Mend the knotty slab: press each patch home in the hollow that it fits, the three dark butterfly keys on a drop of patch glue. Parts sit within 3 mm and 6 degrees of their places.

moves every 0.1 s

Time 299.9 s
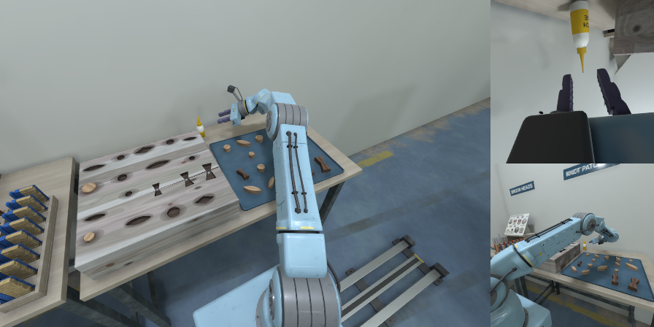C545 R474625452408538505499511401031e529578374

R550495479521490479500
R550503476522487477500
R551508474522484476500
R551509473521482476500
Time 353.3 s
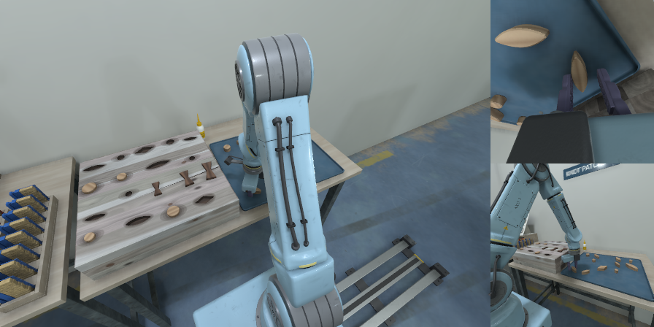C545 R508650373500600500479500402034e511530330

hold
hold
hold
hold
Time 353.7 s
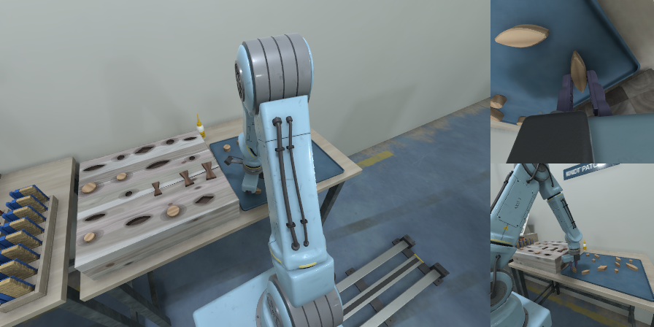C545 R508650373500600500480500402020e511530330

hold
hold
hold
R500493500
R500485500
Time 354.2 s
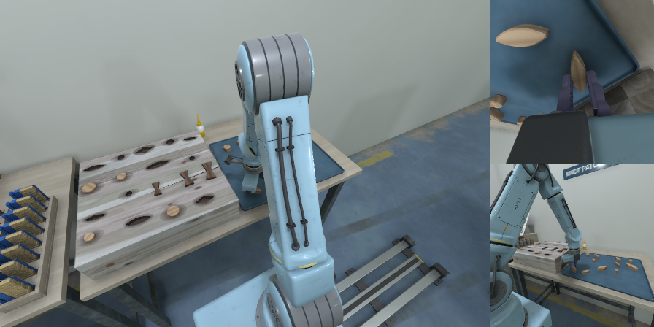C545 R508649373500600500479500402020e511529329

R500473500
R499461500e510484471
R496453498500498500500
R493450496500495500500
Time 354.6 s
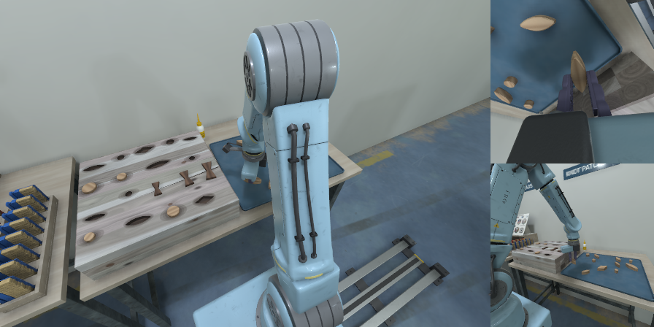C545 R507633373500600500481500402020e515523317

R484457492499493500500
R474466486499491500500
R463480480500490500500
R455491477500489500500
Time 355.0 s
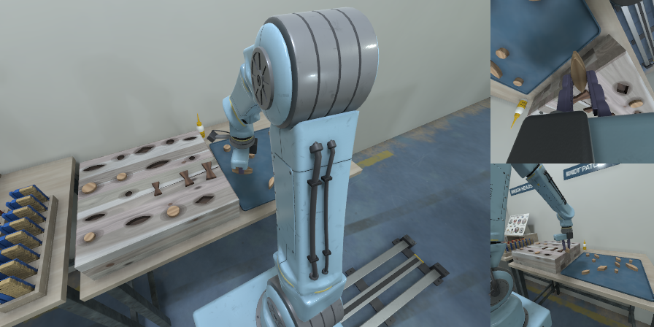C545 R497618367500600500493500400020e516518305

R451498475500489500500
R451500474500489500500
R450501473500488500500
R450502474500488500500
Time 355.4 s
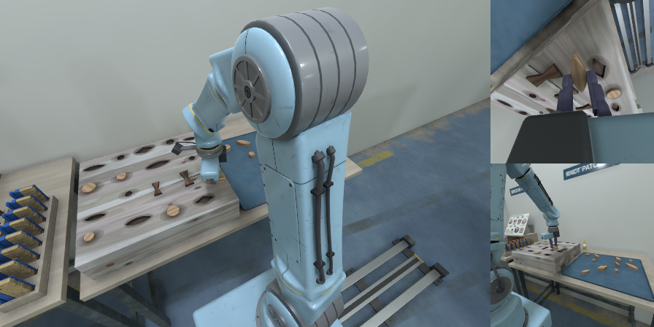C545 R476618356501600500510500401020e512518302

R451502474499488501500
R451502473499488501500
R451502474500489500500
R451501474500489500500
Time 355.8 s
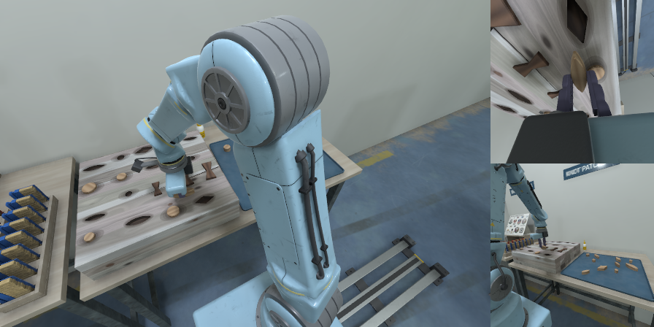C545 R454618345500600500528500404020e504520302

R452502474500490500500
R453502474500492501500
R460501478500495501500
R468501482
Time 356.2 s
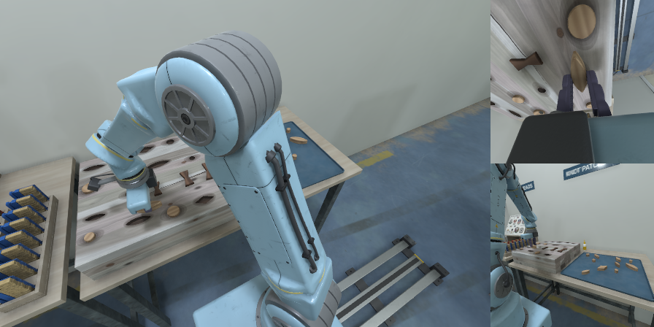C545 R437619335500600500538500408020e494523302

R478501488500499500500
R487501493
R494500497
R498500499
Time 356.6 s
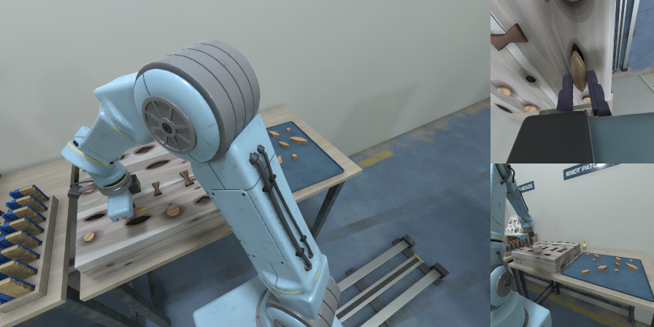C545 R428619330500600500540500408020e490525301

hold
hold
R501507500502500496500
R501514500503500492500
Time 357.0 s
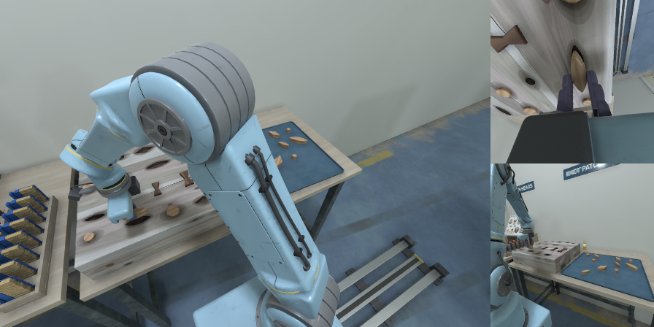C545 R428620330502600501540500408020e488525301

R500515500503500493500
R500511500502500496500
R500507500
R499505500e498502505
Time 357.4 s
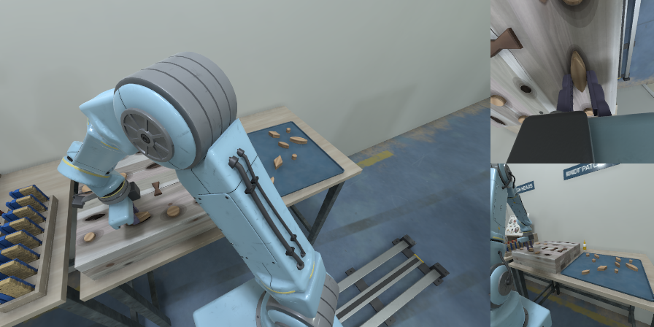C545 R428626330509599504540500408020e484527302

R498503499
R498502499499500502500
R499502499498500505500
R500503501497500508500
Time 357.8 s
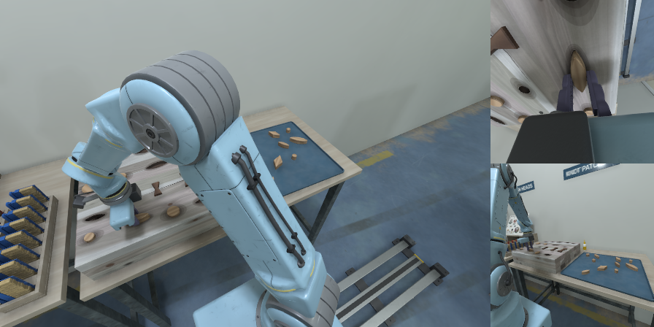C545 R427627330506600503540500408020e485527303

R500507501497500507500
R500510500
R500507500
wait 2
R500502500500500500500
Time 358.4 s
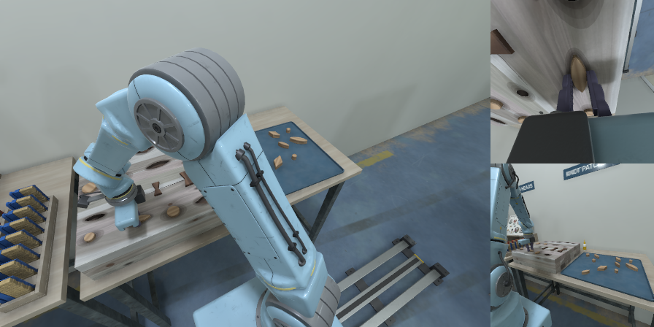C545 R428629330500600500540500408020e486527305

R500500500500500500513
hold
hold
hold
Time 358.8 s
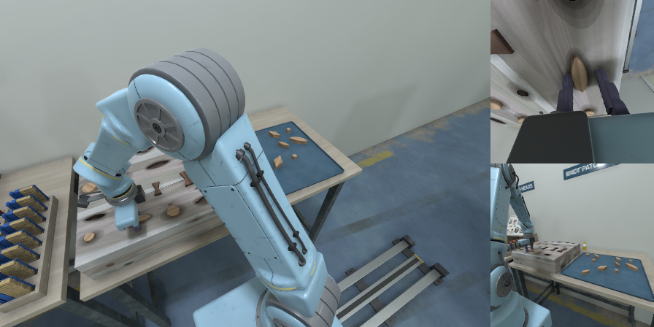C545 R428629330500600500540500408033e486527305

hold
R500499501
R499499503
hold
hold
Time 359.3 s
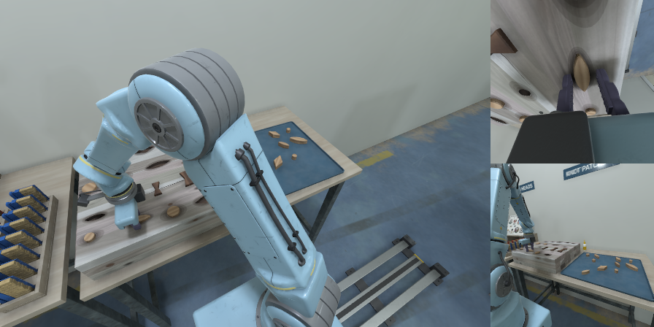C545 R427629331500600500540500408033e486527305

hold
R500494500
R502487501500500500497
R511483505
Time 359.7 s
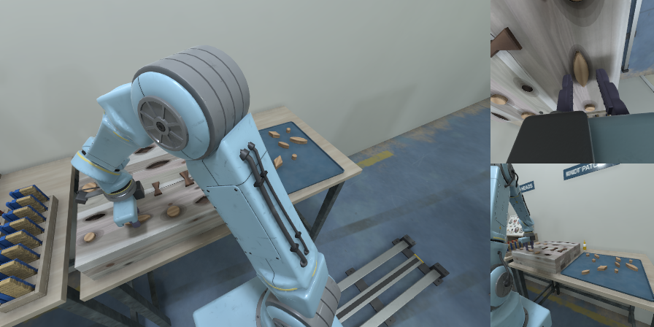C545 R428625331500600500540500408030e487526304

R522484512500499500500
R535489519500496500500
R543494523500493500500
R548498525500490500500
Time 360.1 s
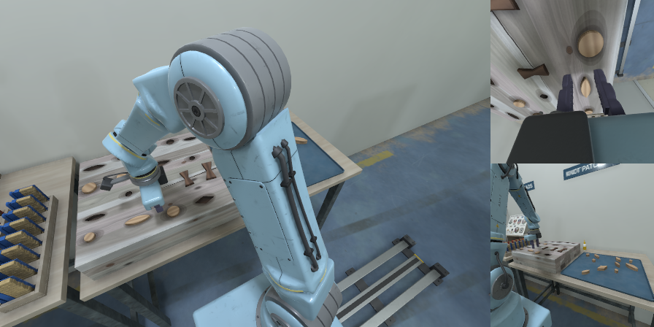C545 R441621339499600500545500411030e498522304

R549499525500487500500
R549500525500486500500
R550500526500486499500
R550500526501485499500
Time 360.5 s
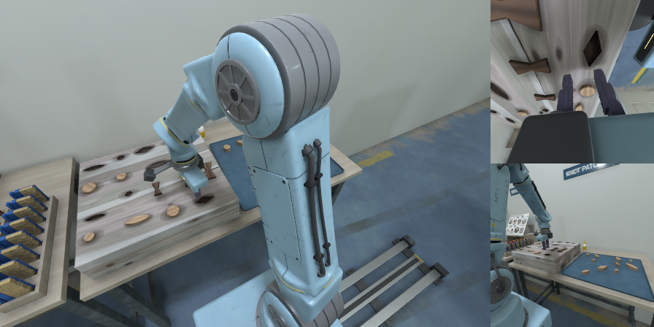C545 R463621350499600499562500422030e508519304

R549500525501485499500
R550500526500485499500
R549501525500485499500
R550503526500485500500
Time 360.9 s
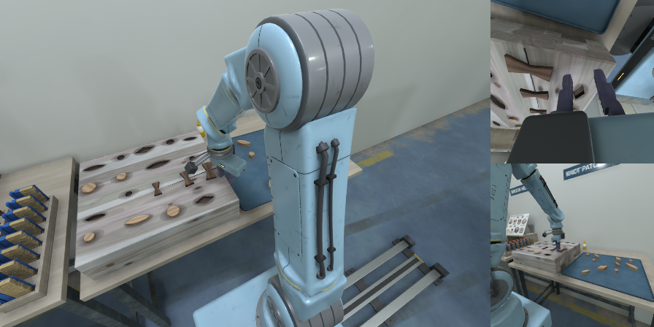C545 R487621362500600500580500440030e515519306

R549506525500486500500
R548514525501485499500
R545521523501485499500
R542527521500488499500
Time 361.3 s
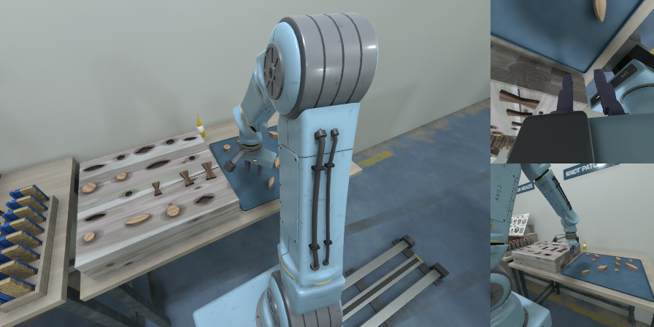C545 R507628372500600500591500459030e520520313

R539532520500491499500
R533529517501494500500
R526524514501497500500
R518517509
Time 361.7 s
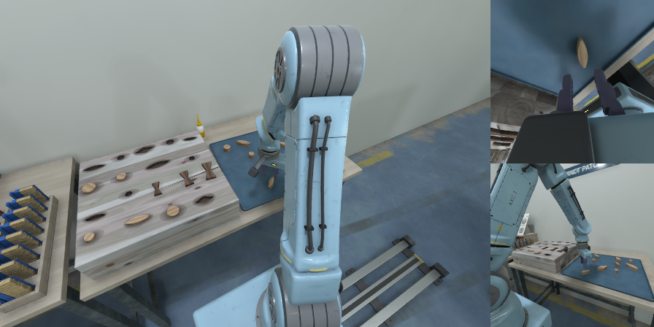C545 R520640379500600500594500466030e525526326

R510510506
R505504502
hold
hold
hold
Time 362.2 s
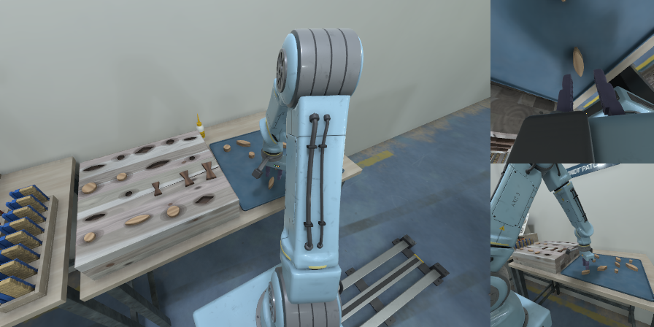C545 R522642380500600500594500466030e526527329

R499507500
R499514500
R499517500
R500514500e503507511
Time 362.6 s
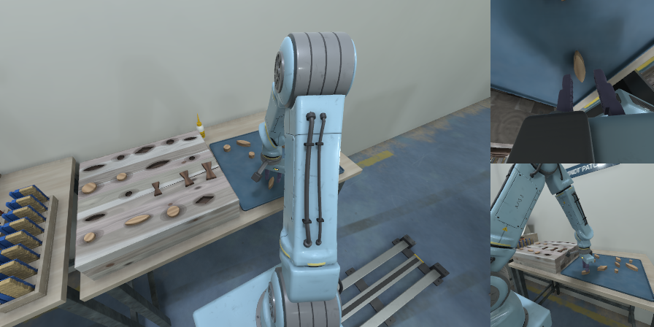C545 R522646380500600500594500466030e525529332

R500511500
R501507500
R502503499
R503501499
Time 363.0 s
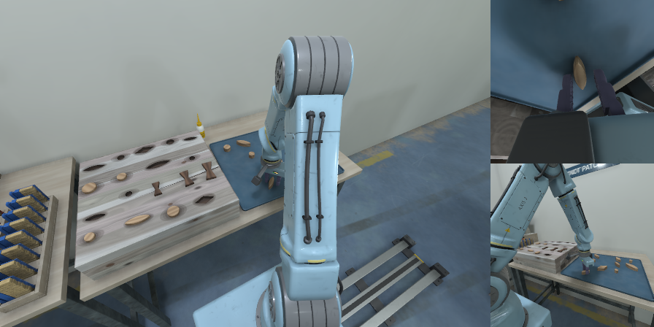C545 R522650380500600500594500466030e526531335

hold
R500500500500499500500
R500499500500499500470
hold
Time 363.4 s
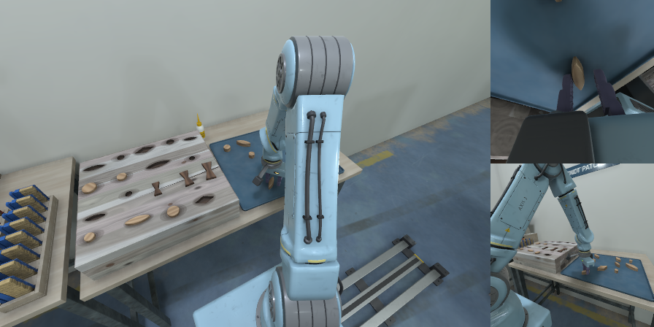C545 R523650380500600500594500467029e527531335

R500500500
hold
hold
hold
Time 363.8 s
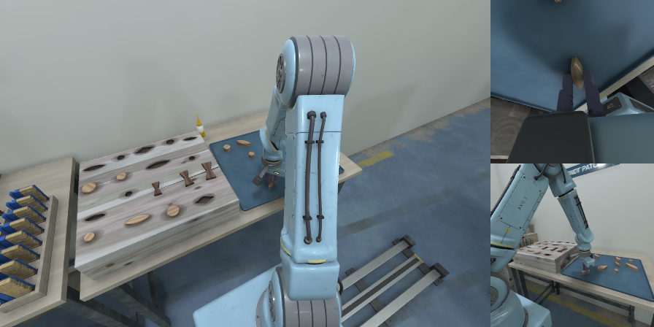C545 R523649380500600500594500467015e527531335

hold
hold
R500494500
R499486500
R496474498
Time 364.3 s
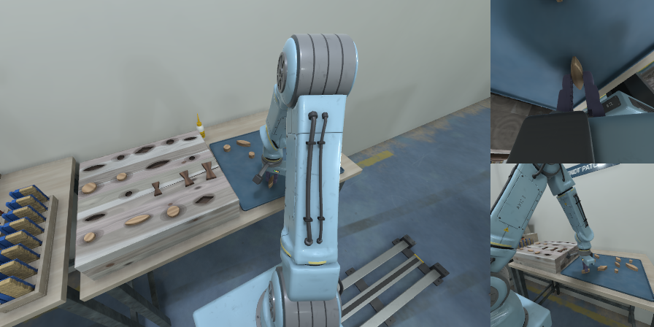C545 R523647380500600500594500467015e527529332

R492464497500499500500
R482459493500495500500
R471459489500490500500
R463462485499484500500
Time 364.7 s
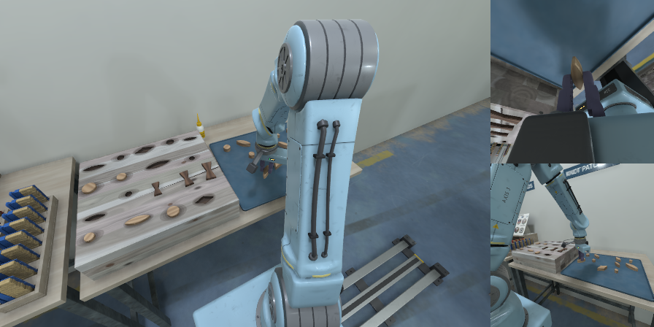C545 R517632377500600500596500472015e525522318

R461468484499479500500
R456474483500474500500
R453481481500471500500
R451490479500469500500
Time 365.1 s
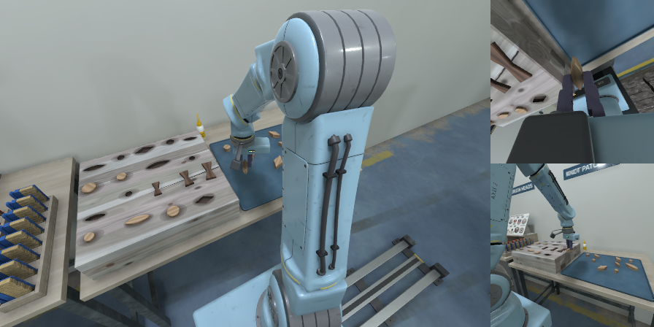C545 R499619370500600500600500505015e521519309

R450496479500469501500
R450500479500469501500
R450501479500469500500
R450501479500469500500
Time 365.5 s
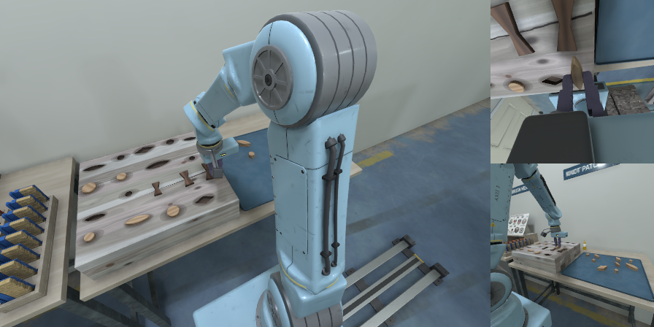C545 R475617360500600500583500556015e516519308

R449501479500469500500
R451502479500469500500
R450502479500469500500
R450501479500469501500
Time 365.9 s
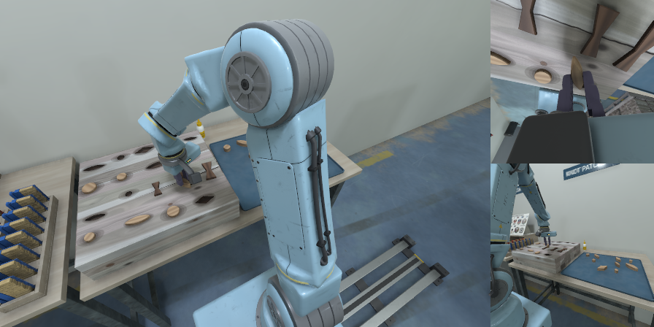C545 R453618350501600500548500588015e508522312

R451501480500469501500
R451501480500468500500
R451502480500469500500e475515517
R451502480500471500500
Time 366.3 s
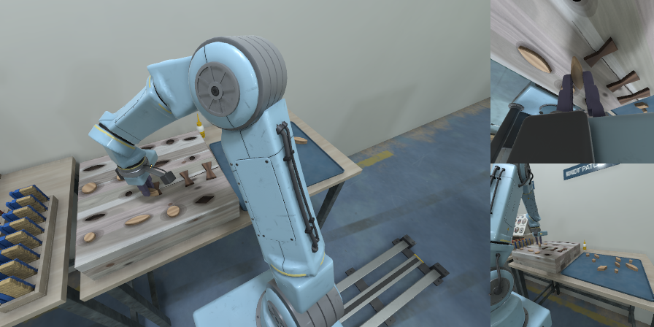C545 R434618343500600500507500600015e498527318

R450501481500473501500
R449501481500477501500
R451502481500483500500
R458502483500490500500
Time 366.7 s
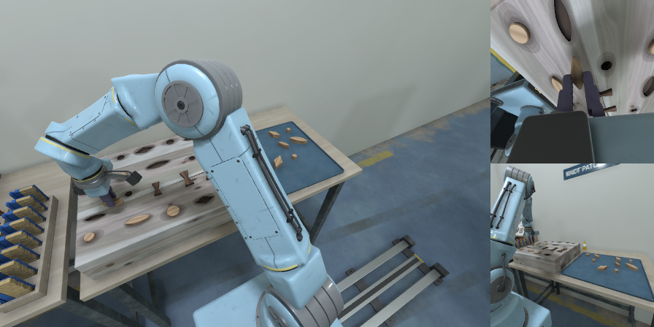C545 R413619334500600500470500595015e483536322

R465501486500495500500
R477500492
R486501495
R494500498500500501500
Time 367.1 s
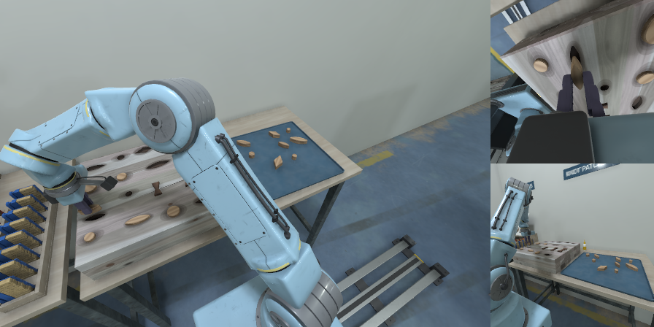C545 R399619329501600500463501593015e475541321

R498500499
hold
R500500500
R500501500500500501500
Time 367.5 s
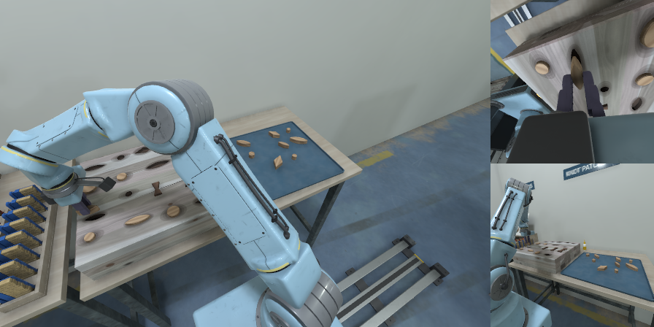C545 R398619329500600500463500593015e474541321

R500506500498500506500
R500512500496499510500
R501513501496499510500
R500511500497500506500
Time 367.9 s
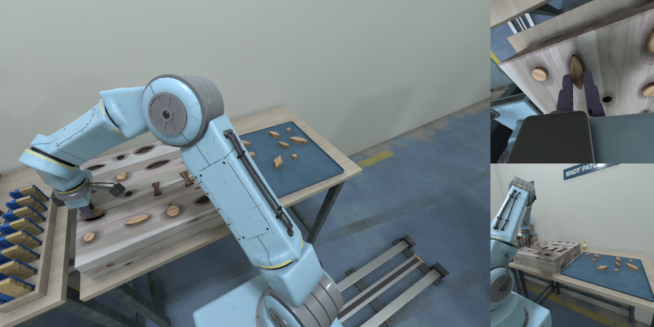C545 R398624329488599495462500593015e478540325

R500507500
R501505501
R502503501
R502502501501500498500
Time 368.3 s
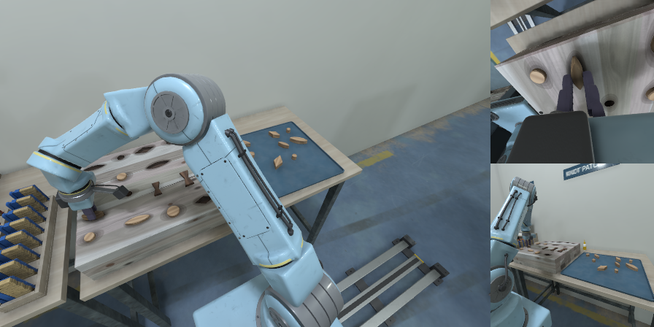C545 R399626329487599494462501593015e479541326

R501503501503500493500
R500504500505500489500
R499508500504500491500
R499511500502500496500
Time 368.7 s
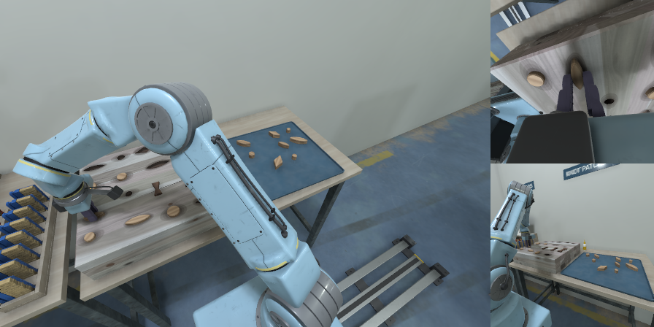C545 R399628329499600499462500593015e473543323

R499507500
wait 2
R500502500
R500500500500500499513
hold
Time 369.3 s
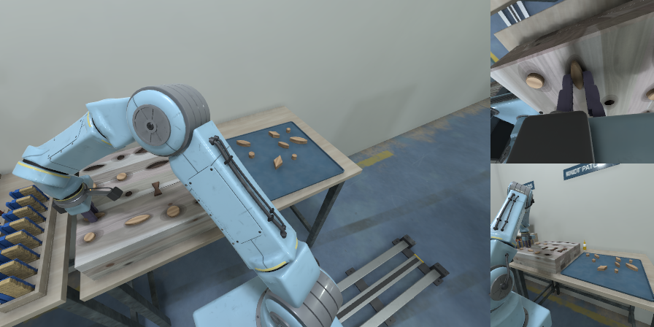C545 R399629329499600500462500593015e472543323

hold
hold
hold
R500499499
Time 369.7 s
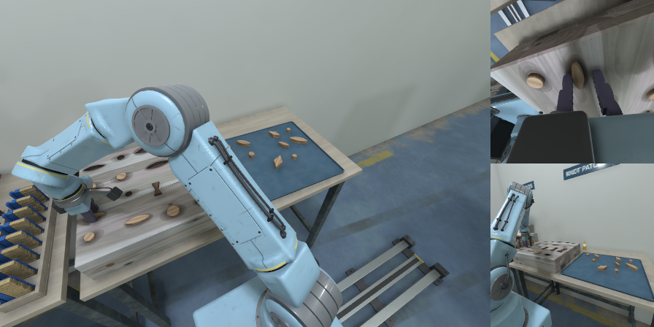C545 R399629329500600500462500593028e472543323

R501499498
hold
hold
hold
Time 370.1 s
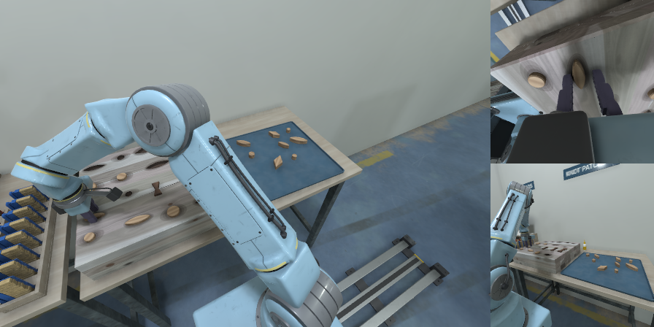C545 R399628328500600500462500593028e472543322

R500494499
R502487500500500500517
R511484505
R522485512
